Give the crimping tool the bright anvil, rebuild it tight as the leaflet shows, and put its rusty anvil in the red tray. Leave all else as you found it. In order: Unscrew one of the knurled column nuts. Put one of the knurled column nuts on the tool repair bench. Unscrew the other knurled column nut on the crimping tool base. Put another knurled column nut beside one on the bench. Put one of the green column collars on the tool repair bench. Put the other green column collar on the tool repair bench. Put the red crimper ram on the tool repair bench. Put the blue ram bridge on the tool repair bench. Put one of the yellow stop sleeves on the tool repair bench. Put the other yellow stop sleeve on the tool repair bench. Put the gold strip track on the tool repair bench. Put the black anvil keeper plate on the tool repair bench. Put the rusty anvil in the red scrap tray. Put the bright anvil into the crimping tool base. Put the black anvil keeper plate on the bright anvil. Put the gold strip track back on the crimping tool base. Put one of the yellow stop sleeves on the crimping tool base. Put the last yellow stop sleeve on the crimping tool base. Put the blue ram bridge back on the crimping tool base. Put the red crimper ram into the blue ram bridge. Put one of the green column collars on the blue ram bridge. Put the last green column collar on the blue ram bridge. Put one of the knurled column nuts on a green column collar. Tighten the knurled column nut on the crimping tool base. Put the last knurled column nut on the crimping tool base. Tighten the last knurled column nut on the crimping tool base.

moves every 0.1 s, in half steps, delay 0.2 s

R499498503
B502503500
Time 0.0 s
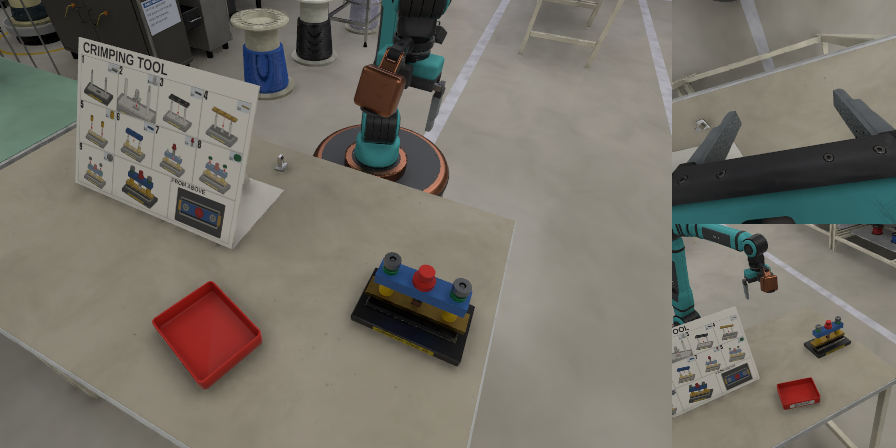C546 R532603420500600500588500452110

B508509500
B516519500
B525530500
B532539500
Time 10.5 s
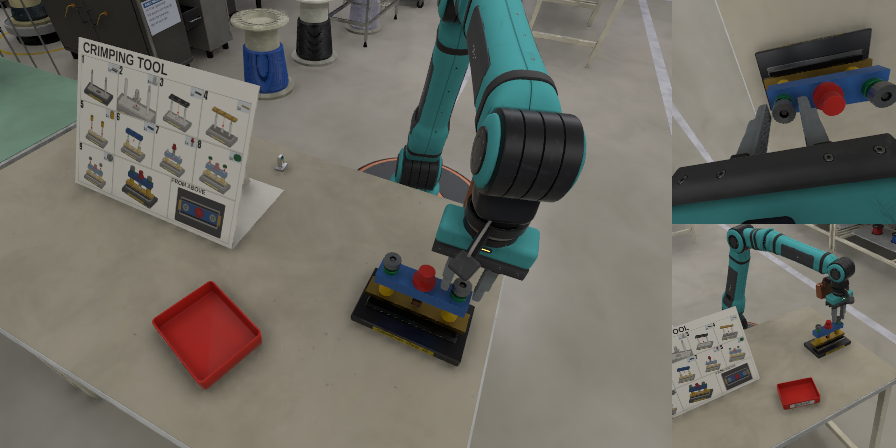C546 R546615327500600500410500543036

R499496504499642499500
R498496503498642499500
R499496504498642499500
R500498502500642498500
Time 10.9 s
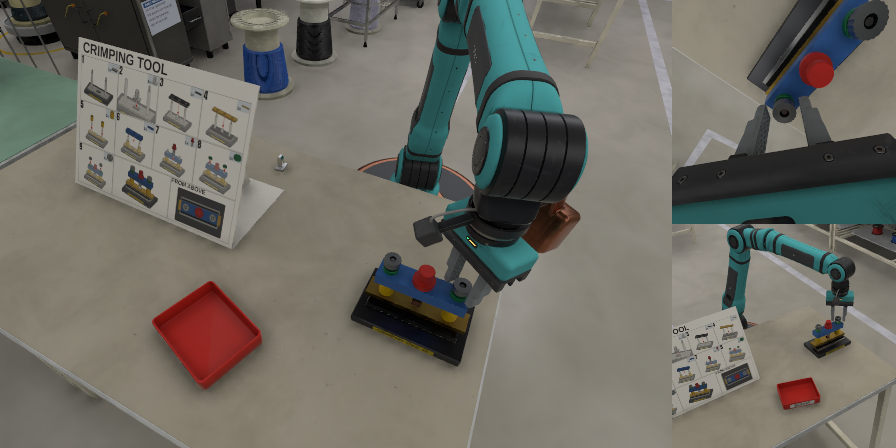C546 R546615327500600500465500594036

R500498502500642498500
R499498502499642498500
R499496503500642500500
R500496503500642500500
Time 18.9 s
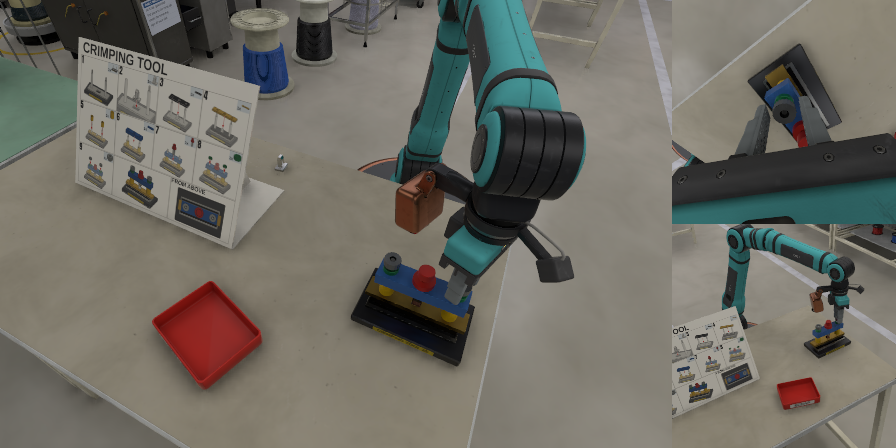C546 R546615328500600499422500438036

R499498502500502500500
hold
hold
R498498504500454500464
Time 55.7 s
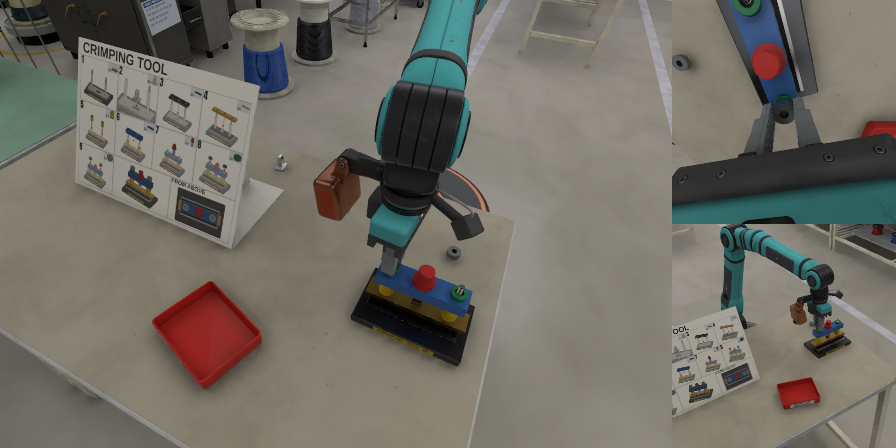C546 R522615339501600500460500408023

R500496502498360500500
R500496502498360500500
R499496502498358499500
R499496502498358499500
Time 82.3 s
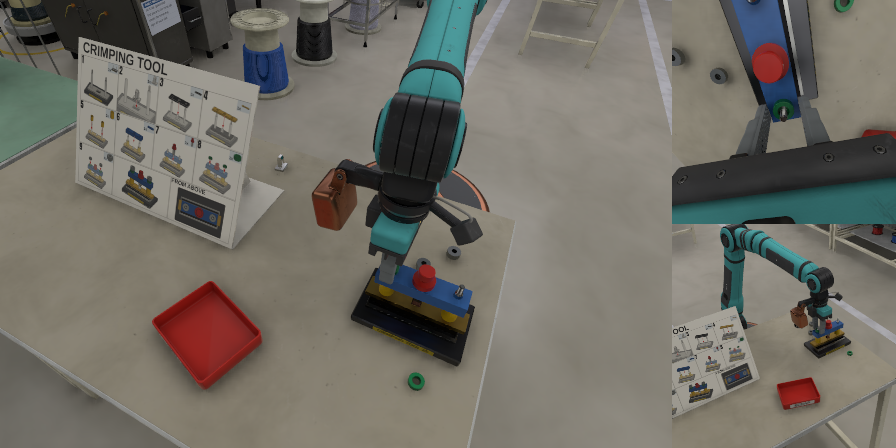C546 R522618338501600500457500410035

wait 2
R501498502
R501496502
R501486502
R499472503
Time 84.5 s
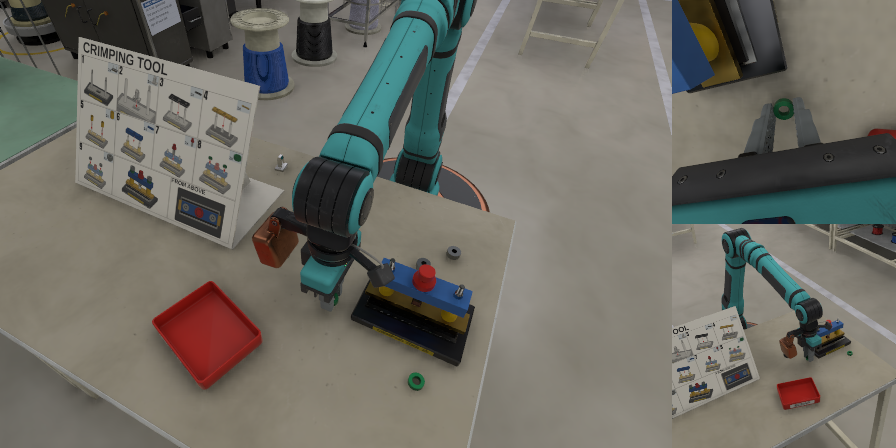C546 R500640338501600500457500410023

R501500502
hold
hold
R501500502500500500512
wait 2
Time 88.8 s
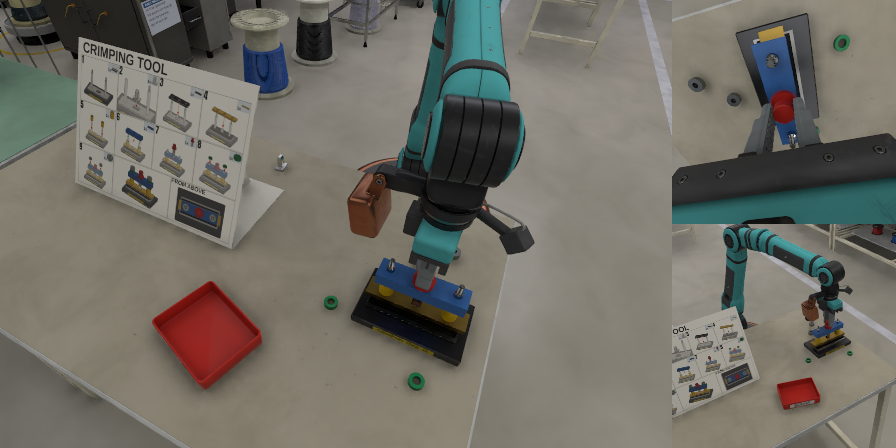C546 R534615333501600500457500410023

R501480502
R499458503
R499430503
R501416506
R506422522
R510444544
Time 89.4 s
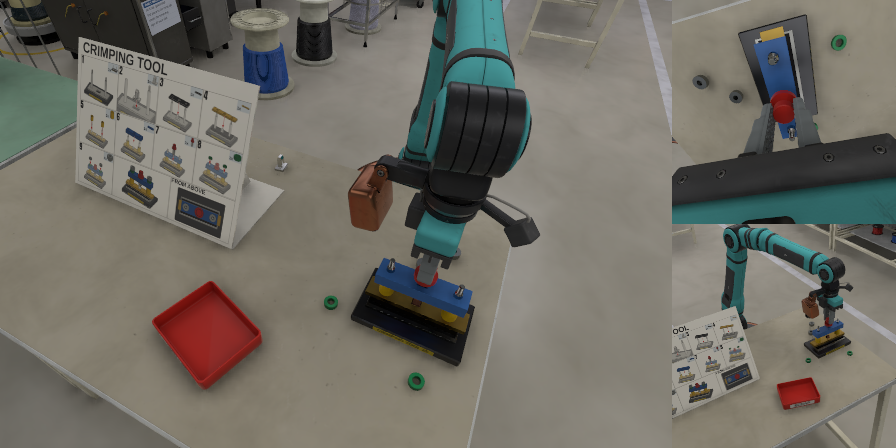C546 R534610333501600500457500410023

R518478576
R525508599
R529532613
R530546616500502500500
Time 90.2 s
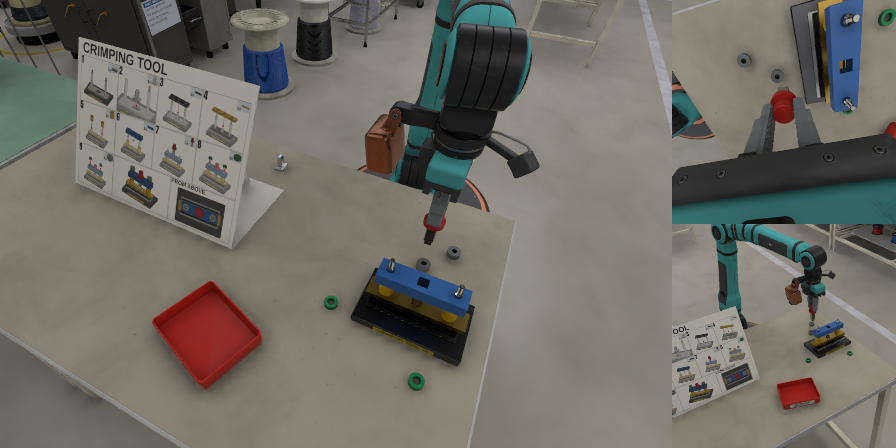C546 R540607357501600499457500410023

R519572571
R513568549
R506554526
R502540513
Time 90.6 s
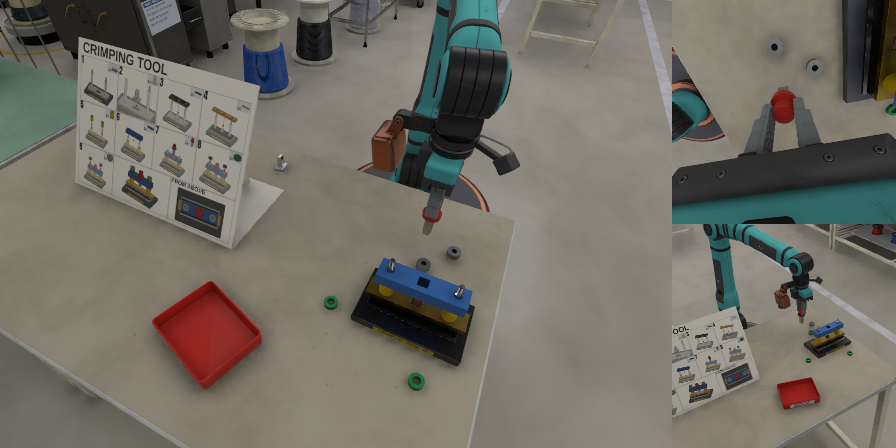C546 R545620373501600500457500410023

R500520504
hold
hold
R501500502500500500513
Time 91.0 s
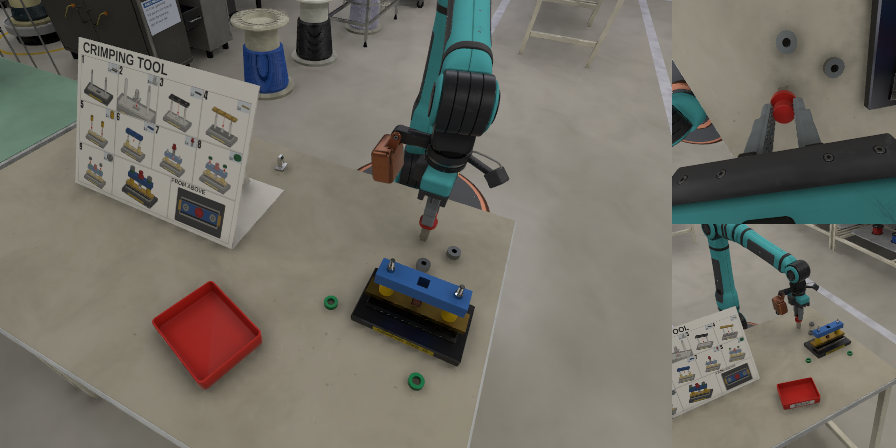C546 R545628376501600500457500410023

hold
hold
hold
hold
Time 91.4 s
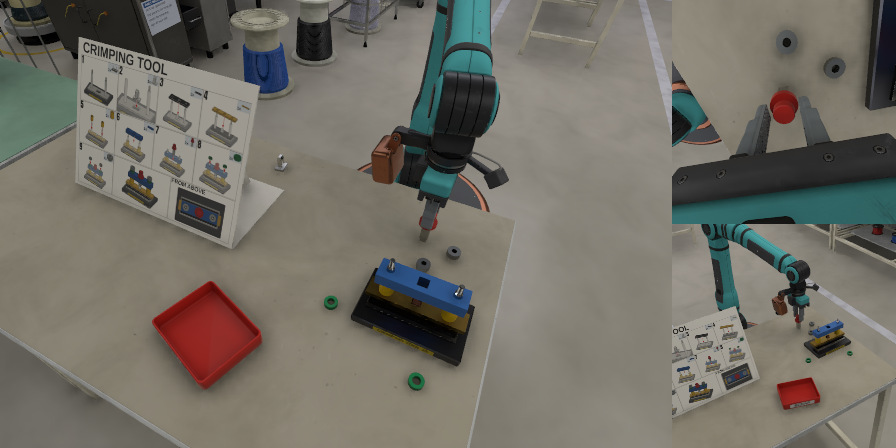C546 R545628376501600500457500410036

hold
R499474503
R499452498500500500512
R494434478
R486432453
R477436420
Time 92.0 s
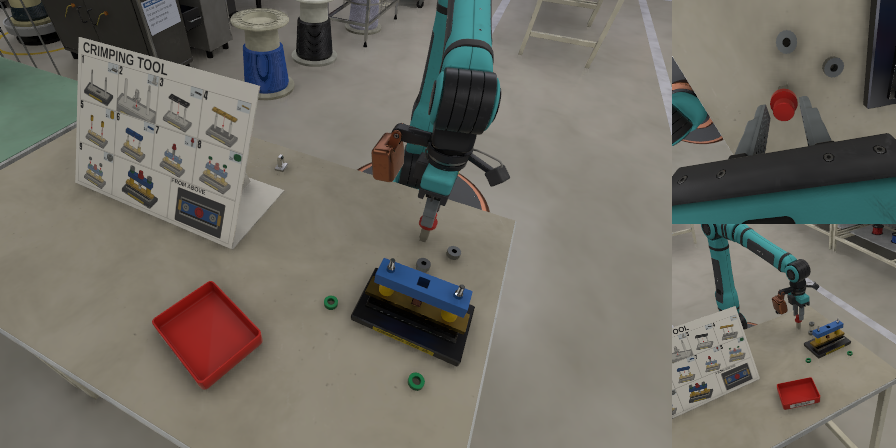C546 R545626376501600500457500410036

R472440396
R469446380
R466452374
R466460374
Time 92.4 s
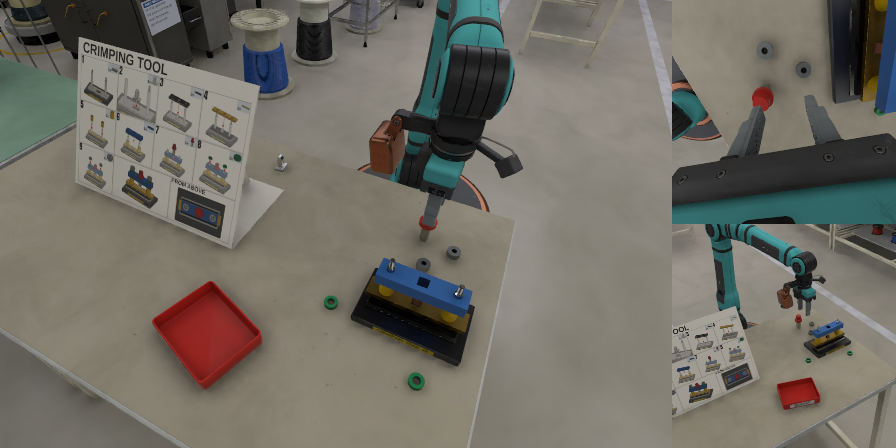C546 R542615365501600500457500410048

R467468381
R474484399
R479498424
R488504457
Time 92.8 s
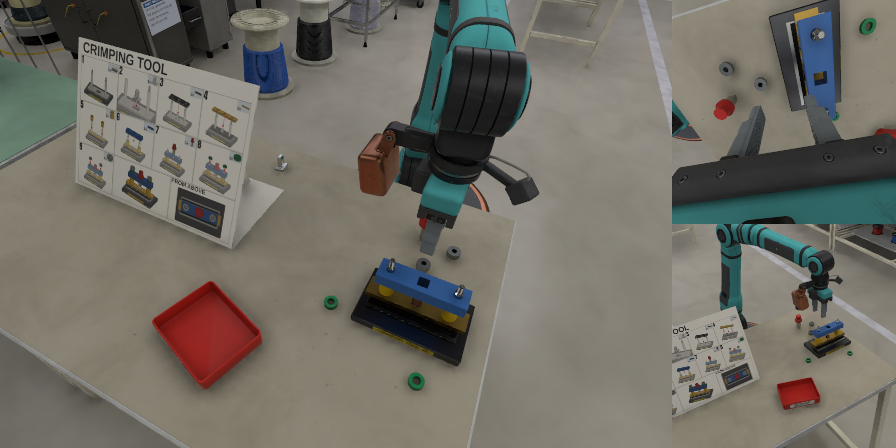C546 R536607343501600500457501410048

hold
hold
R501498502
hold
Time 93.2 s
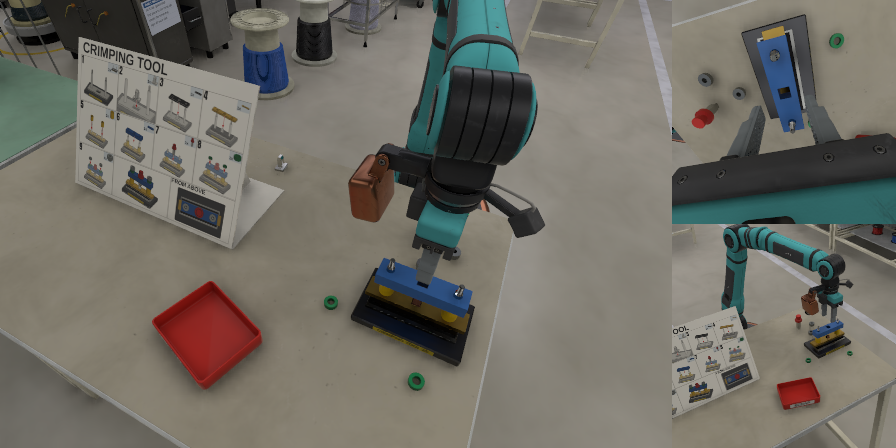C546 R534608333501600500457501410048

hold
hold
R499520503
R499544503
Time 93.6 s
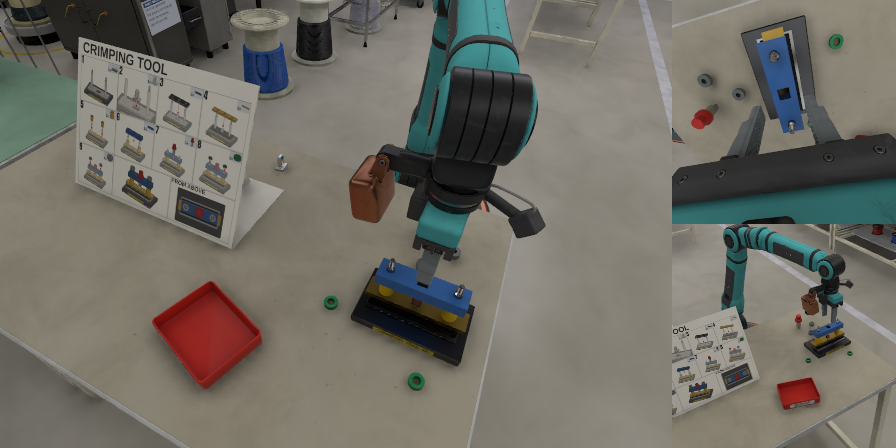C546 R534608333501600500457500410048

R499564503
R499566503
R499552503
R499538503
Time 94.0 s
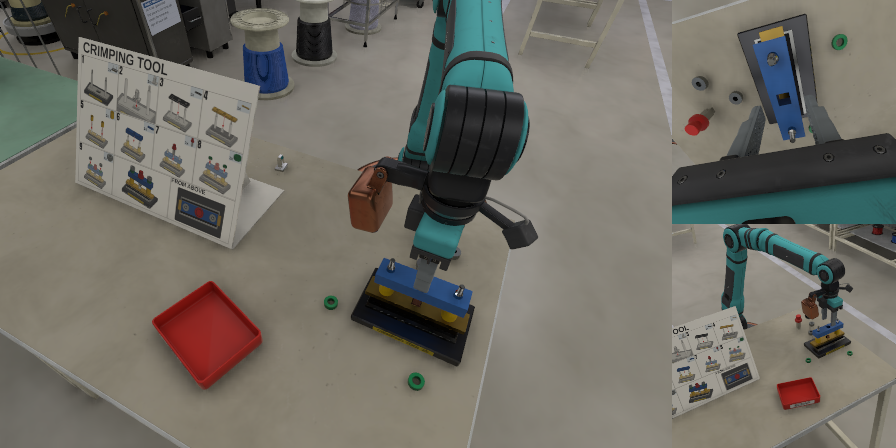C546 R534614333501600500457500410048

R499520503
R501508502
hold
hold
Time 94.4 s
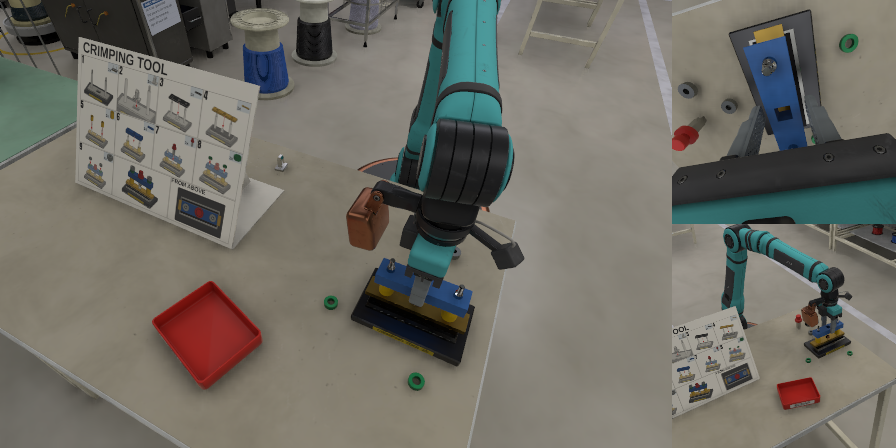C546 R534622333501600500457500410048

hold
R499498503498498501460
R499498503498498501460
R499496503500500500463
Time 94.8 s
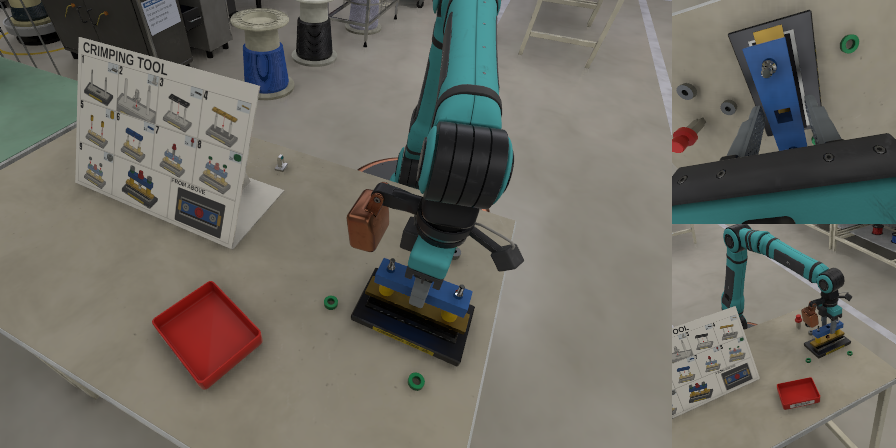C546 R534622333501600500457500410047

hold
R499494503500500500500
R499474503
R499452503
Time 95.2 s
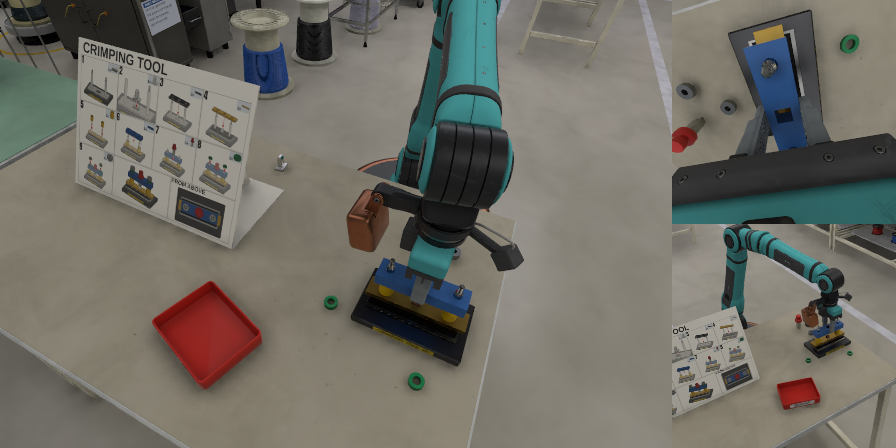C546 R534622333501600500457500410036

R499424503
R496412502
R482418491
R463440478
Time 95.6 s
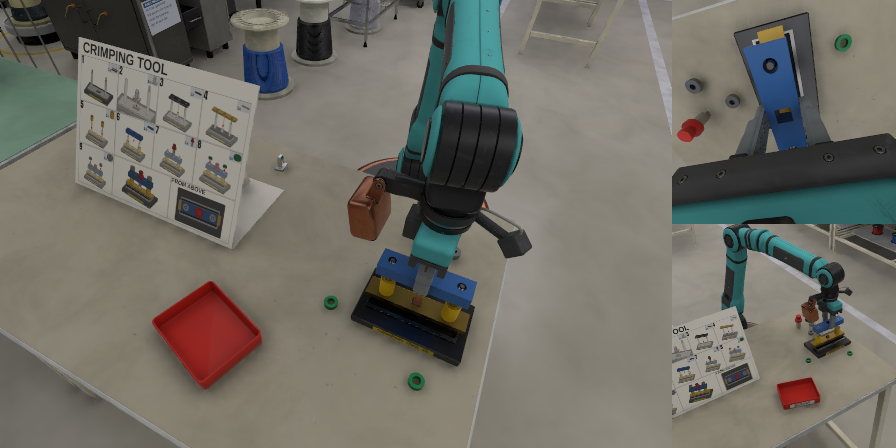C546 R534615333500600500457500410036

R436486457
R416528444
R410568441
R414588445
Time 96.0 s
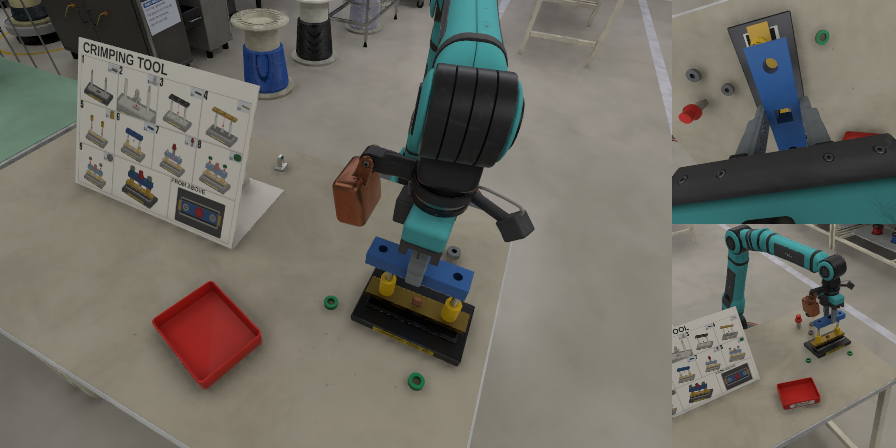C546 R527607328500600500457500410036

R430604455
R444612465
R462610476
R478598486
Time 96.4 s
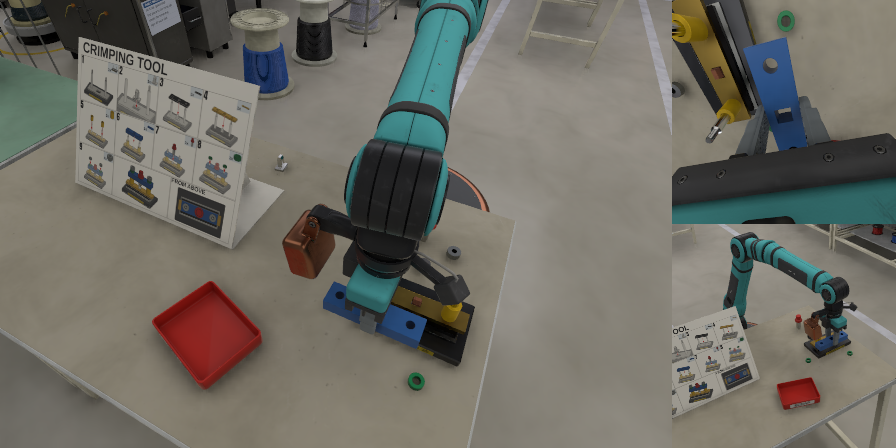C546 R513622319501600500457500410036

R491572495
R498550501
R500524504
hold
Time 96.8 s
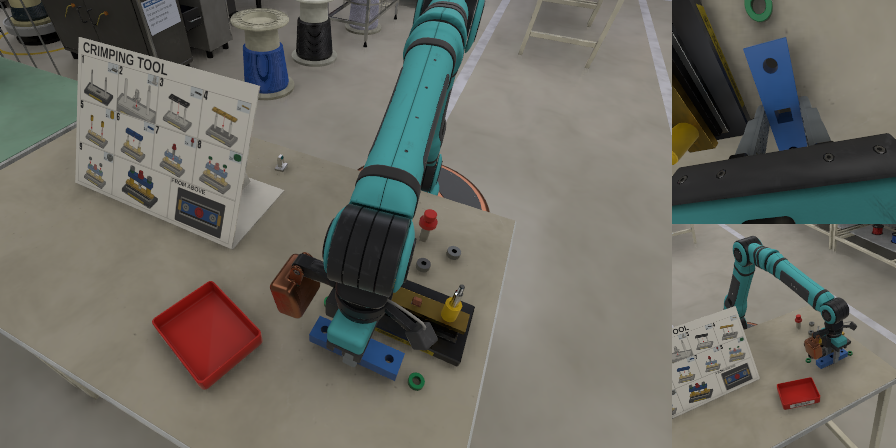C546 R509639316500600500457500410036

R499498503
hold
hold
R501498502500500500513
R501498502
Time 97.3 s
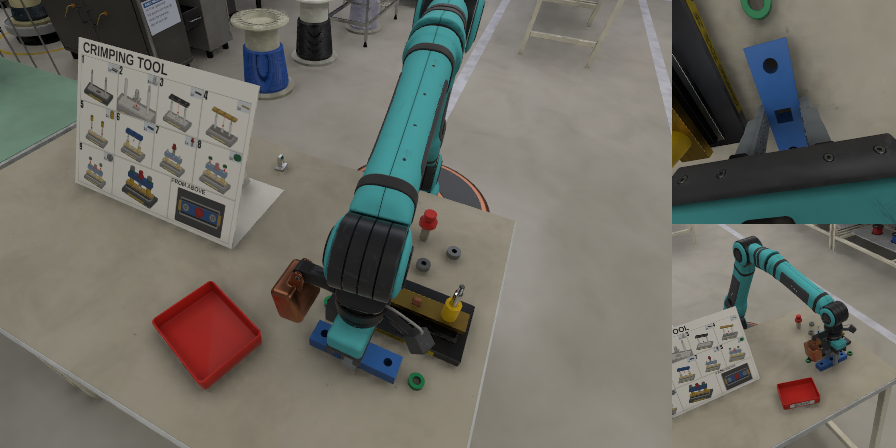C546 R509641316500600500457500410036

hold
hold
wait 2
R499474503
R502450504
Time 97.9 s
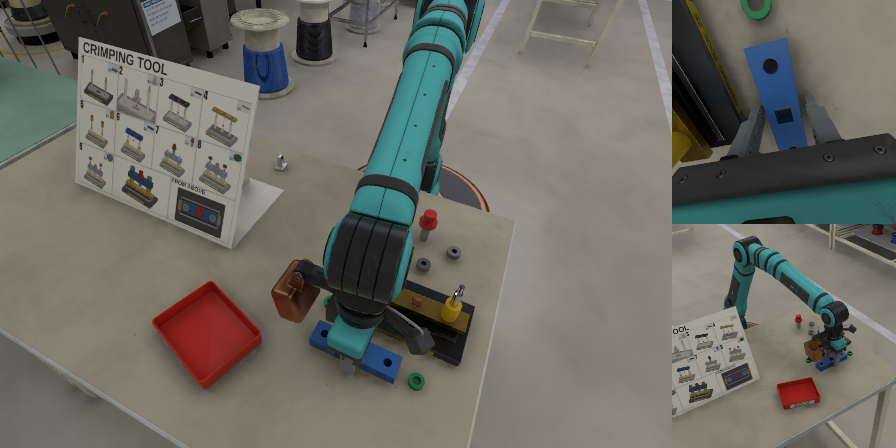C546 R509641316500600500457500410049

R514426507
R532420511
R553418519
R571416524500500500487
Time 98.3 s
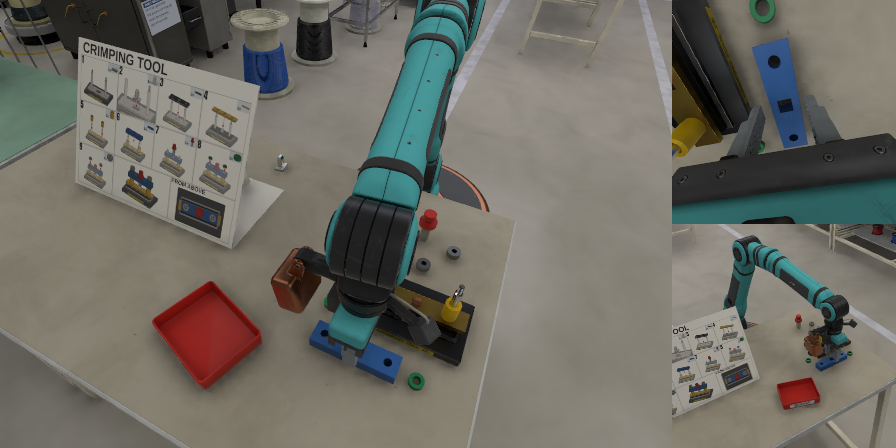C546 R510634316500600500457500410049

R582416528
R587416530
R590420530
R592426531
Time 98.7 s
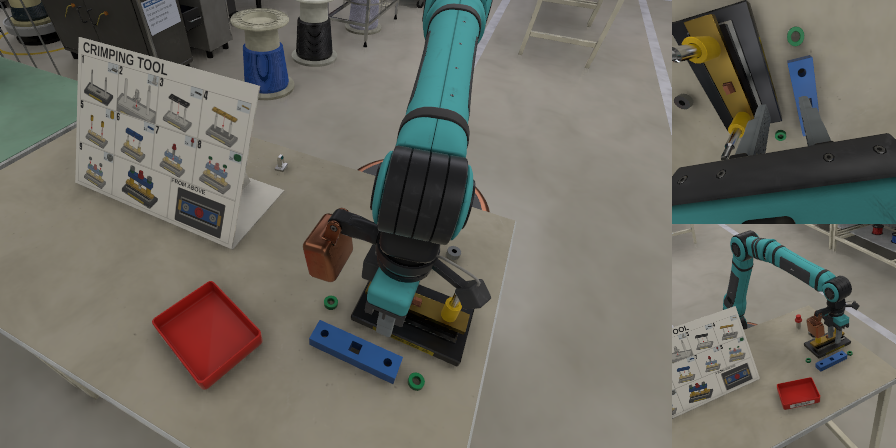C546 R522620320500600499457499410036

R592436531
R585452530
R567478524
R546500518
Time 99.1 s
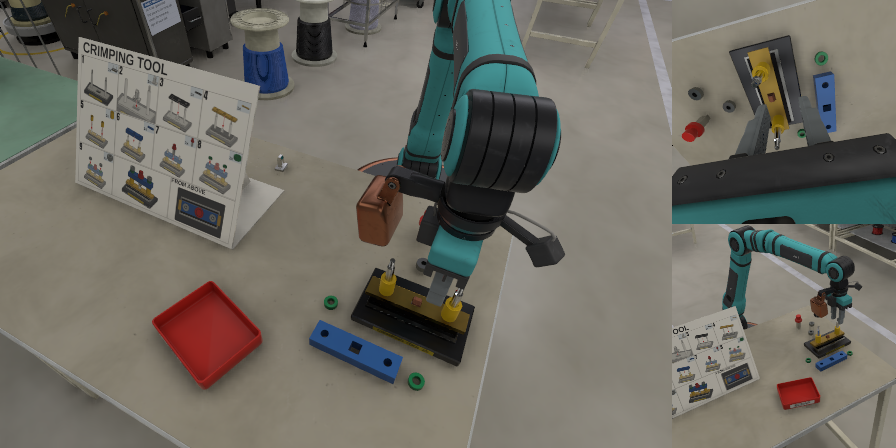C546 R538608325500600499457499410036

R523510511
hold
R502500504
hold
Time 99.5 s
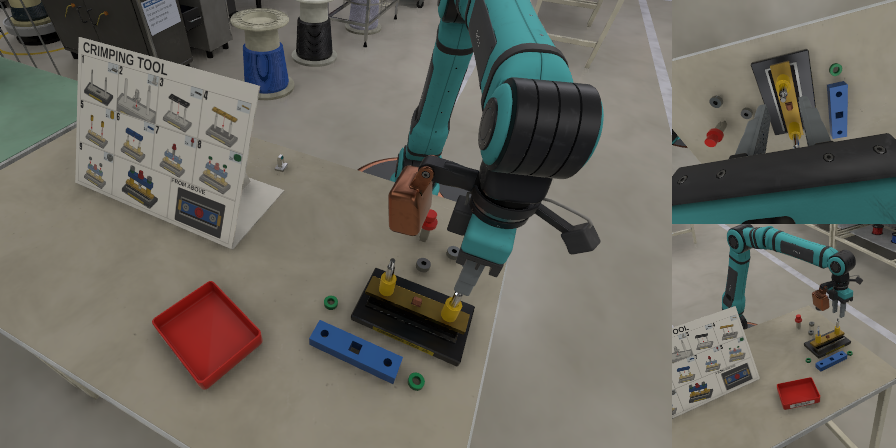C546 R545608327500600500457500410036

hold
R499526503
R501556502
R501582502
R501586502
R499570503
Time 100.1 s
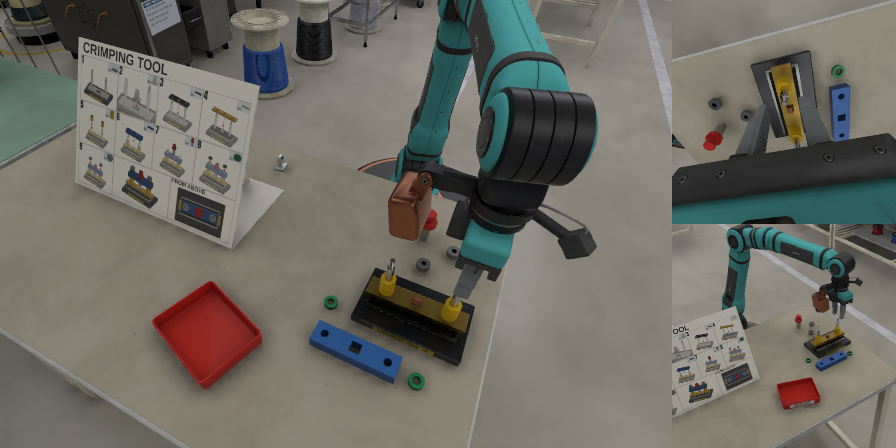C546 R546612328500600500457500410036

R499552503
R499528503
hold
hold
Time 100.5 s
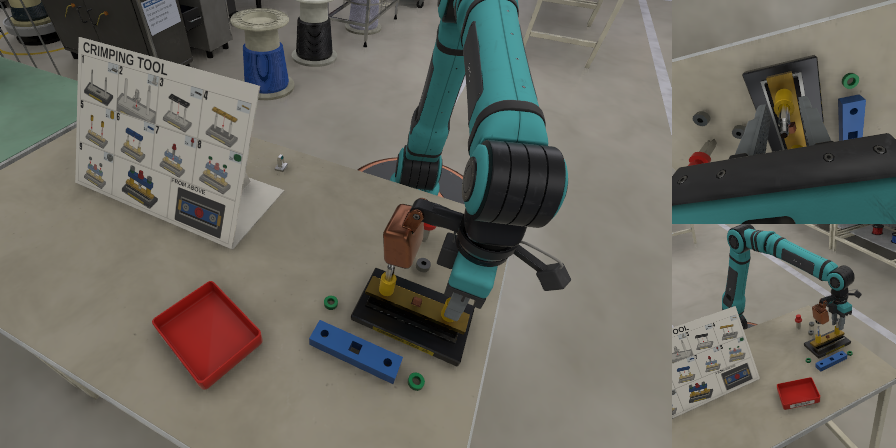C546 R546625327500600500457500410036

hold
R499496503500500500465
hold
hold
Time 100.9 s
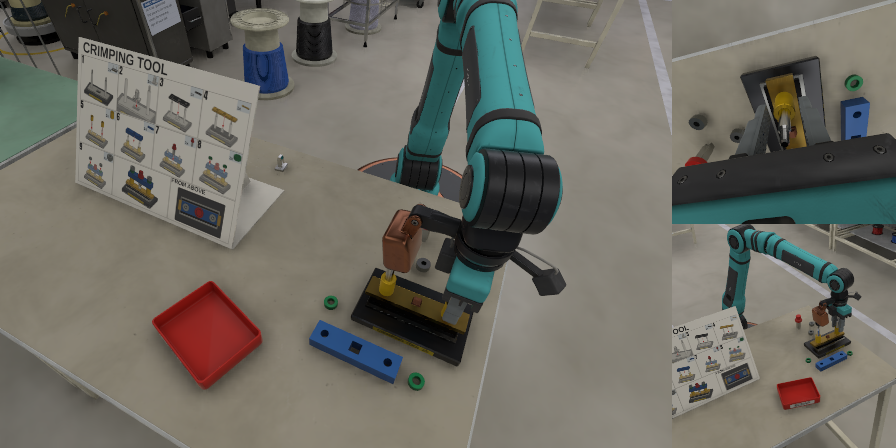C546 R546627327500600500457500410036

hold
R499494503
R499476503
R499452503
R499424503
R499408503
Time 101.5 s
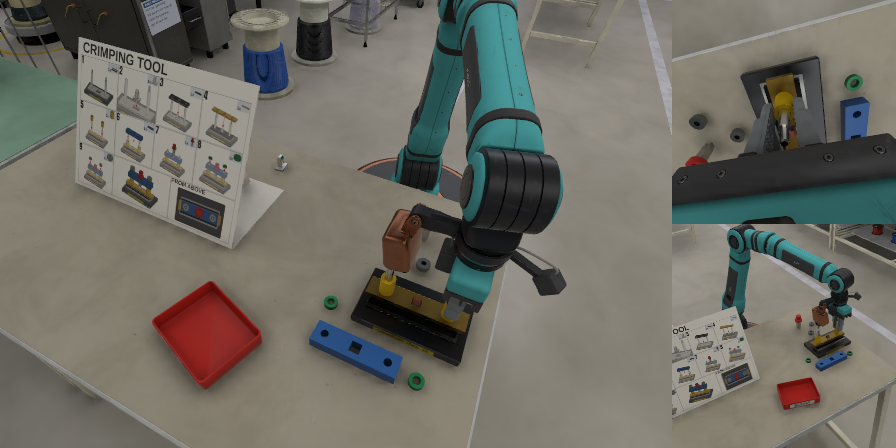C546 R546626327500600500457500410023

R499400503
R501404506
R506428526
R515458550
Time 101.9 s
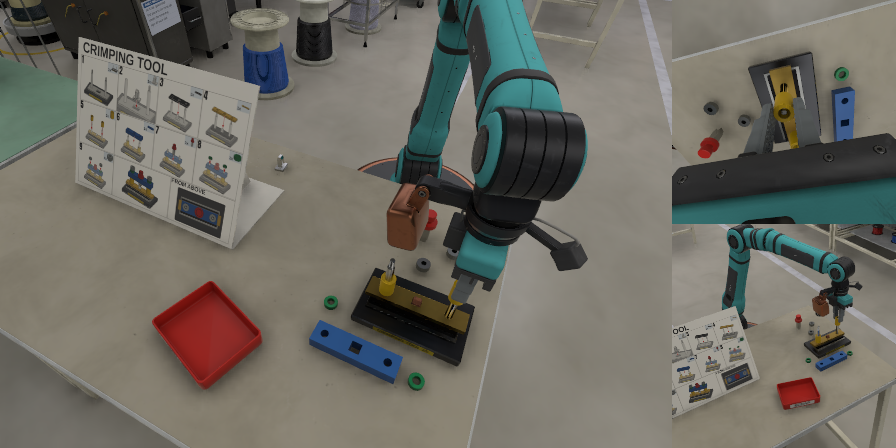C546 R546612327500600500457500410023

R523498577
R529532595
R528568591
R523592577
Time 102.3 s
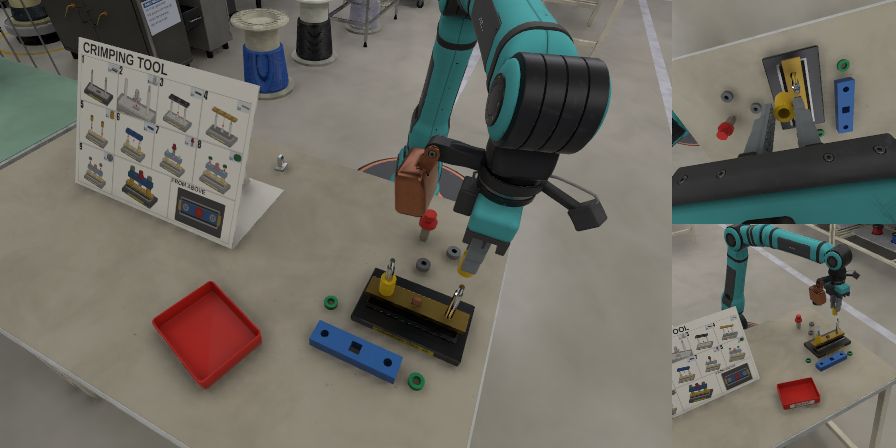C546 R548604334500600500457500410023

R515606555
R511612537
R507602523
R504586514
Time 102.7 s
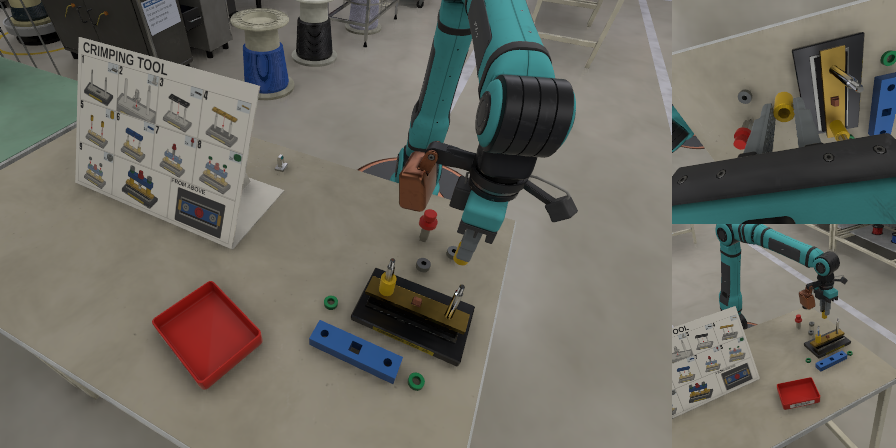C546 R552618347500600500457500410023

R501562506
R500542504
R499522503
hold
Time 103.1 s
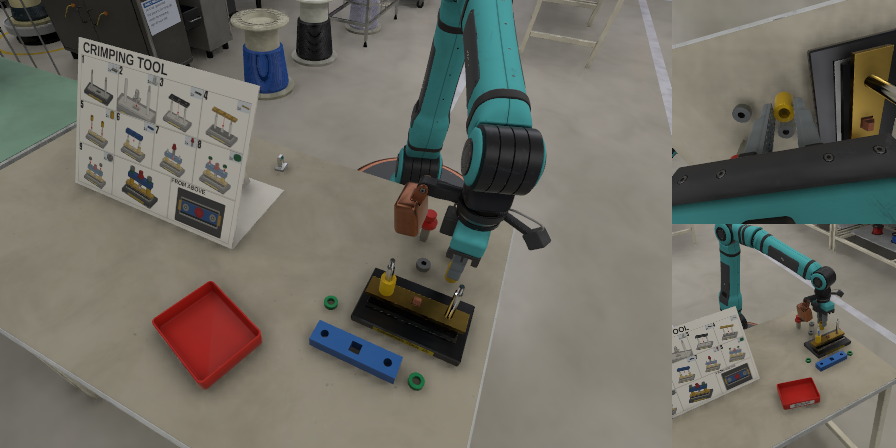C546 R553634350500600500457500410023

hold
R499498503500500500512
hold
hold
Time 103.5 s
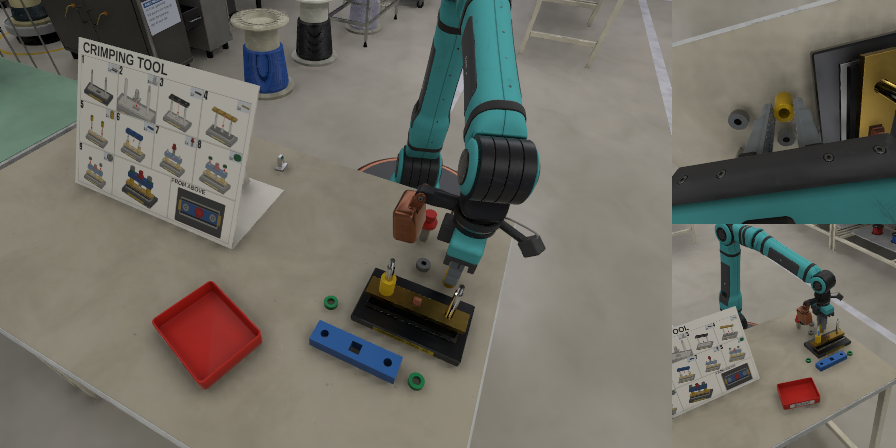C546 R553637350500600500457500410023

hold
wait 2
R498478501
R494454501
R482422495
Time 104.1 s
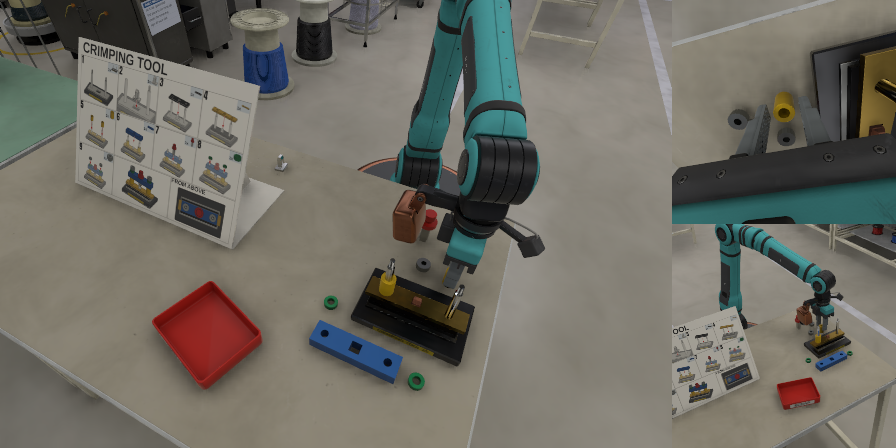C546 R553637350500600500457500410035

R469402490
R450398484
R434402478
R419414474
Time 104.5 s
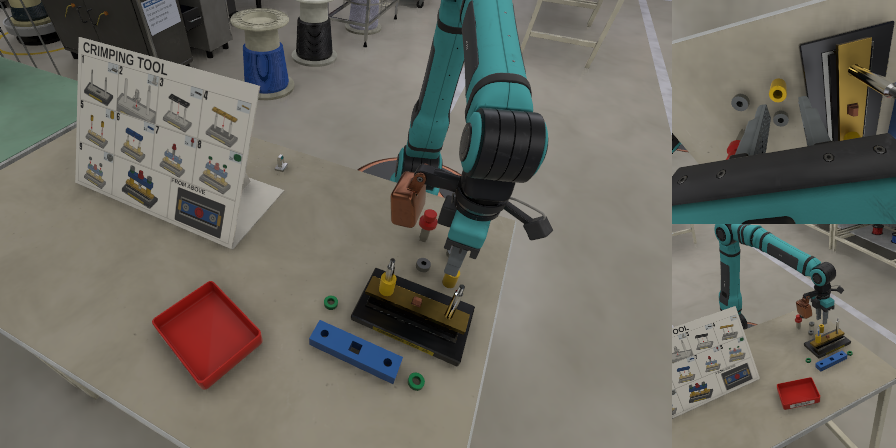C546 R550625349500600500457500410035

R408424470
R402440467
R402456466
R418480472
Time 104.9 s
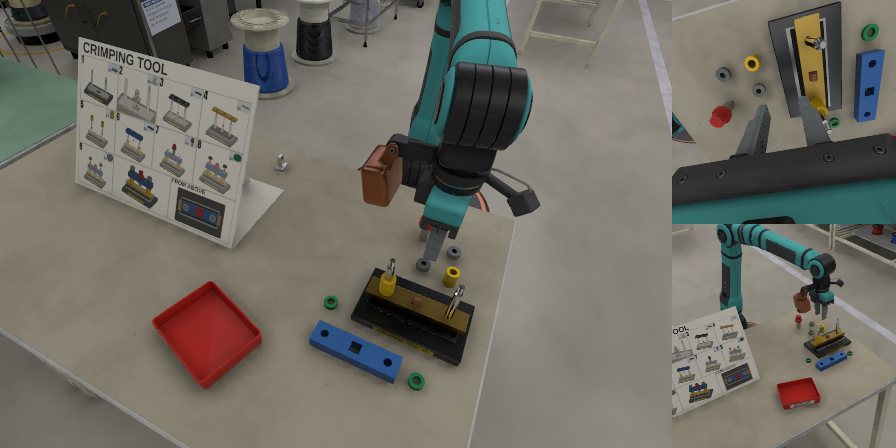C546 R536610344501600500457500410035

R440500480
R467508491
hold
hold
